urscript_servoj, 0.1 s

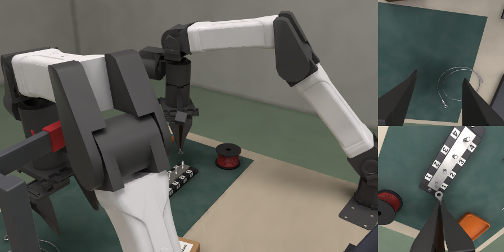R joints 20 43 57 79 89 58, 456 -115 71, 3 2 -100, 61 79 3, 4. L joints 11 27 74 82 89 13, 389 221 110, -5 -1 -100, -4 100 -1, 75. Camera -85 500 546, 57 -68 -46, -77 -64 1
servoj([0.3473, 0.7467, 0.9897, 1.3735, 1.5581, 1.0081]) # right
rq_move(242) # right
servoj([0.1964, 0.4732, 1.2846, 1.4316, 1.5523, 0.2343]) # left
rq_move(0) # left

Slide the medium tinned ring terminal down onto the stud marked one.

servoj([0.3456, 0.7468, 1.0104, 1.3706, 1.5556, 1.0251]) # right
rq_move(251) # right
